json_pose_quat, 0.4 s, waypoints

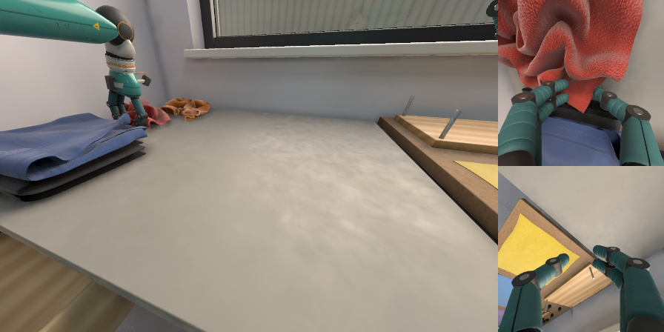R 433 -193 1014, 24 -4 -97, 70 70 14, 35, tips 0 -26 145, 12 26 147, -12 25 147. L 589 501 825, 1 27 -96, -13 -96 -27, 36, tips 0 27 146, 12 -26 146, -12 -26 146. Base. Head 14 32. Camera 189 22 978, 83 21 -52, 25 -97 0
{"right": {"position": [0.433, -0.193, 1.014], "rotation": [0.120, 0.386, 0.914, 0.028], "gripper": 0.035, "thumb": [0.000, -0.026, 0.145], "index": [0.012, 0.026, 0.147], "middle": [-0.012, 0.025, 0.147]}, "left": {"position": [0.589, 0.501, 0.825], "rotation": [0.135, -0.989, 0.065, 0.003], "gripper": 0.036, "thumb": [0.000, 0.027, 0.146], "index": [0.012, -0.026, 0.146], "middle": [-0.012, -0.026, 0.146]}, "base": [0.000, 0.000, 0.000], "head": [0.250, 0.550]}

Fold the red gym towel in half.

{"right": {"position": [0.433, -0.192, 1.014], "gripper": 0.034, "index": [0.012, 0.025, 0.147]}, "left": {"position": [0.590, 0.504, 0.820], "rotation": [0.050, -0.997, 0.063, 0.004], "thumb": [0.000, 0.028, 0.145]}, "head": [0.252, 0.549]}
